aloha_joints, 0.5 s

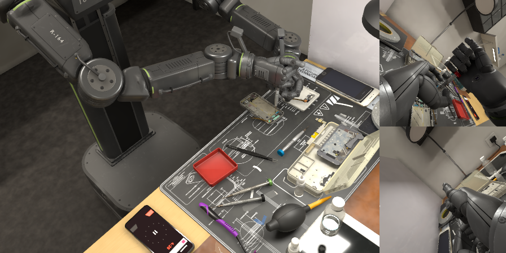R joints 51 -1 -87 72 135 46 10, 568 215 165, 40 92 -3, 92 -40 -1, 0, tips 46 84 66, 19 39 48, 4 38 45, -10 35 39, -24 38 54. L joints 12 24 -12 72 123 -50 -11, 543 154 87, 0 -100 0, -100 0 0, 12, tips 14 -22 91, 14 -57 92, 5 -37 62, -8 -34 55, -18 -33 50. Torso joints 706. Base. Camera 937 -415 763, -53 39 -75, 69 72 -11
[0.217, 0.422, -0.202, 1.263, 2.150, -0.881, -0.190, 0.15, 0.014, -0.022, 0.091, 0.014, -0.057, 0.092, 0.005, -0.037, 0.062, -0.008, -0.034, 0.055, -0.018, -0.033, 0.050, 0.888, -0.014, -1.518, 1.254, 2.359, 0.796, 0.176, 0.00, 0.046, 0.084, 0.066, 0.019, 0.039, 0.048, 0.004, 0.038, 0.045, -0.010, 0.035, 0.039, -0.024, 0.038, 0.054, 0.706, 0.000, 0.000, 0.000]

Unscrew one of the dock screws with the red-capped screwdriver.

[0.217, 0.422, -0.202, 1.263, 2.150, -0.881, -0.191, 0.15, 0.014, -0.022, 0.091, 0.014, -0.056, 0.091, 0.005, -0.037, 0.063, -0.008, -0.034, 0.055, -0.018, -0.033, 0.049, 0.886, -0.019, -1.517, 1.238, 2.350, 0.788, 0.186, 0.00, 0.046, 0.084, 0.066, 0.019, 0.041, 0.047, 0.004, 0.040, 0.044, -0.010, 0.037, 0.038, -0.024, 0.038, 0.053, 0.706, 0.000, 0.000, 0.000]
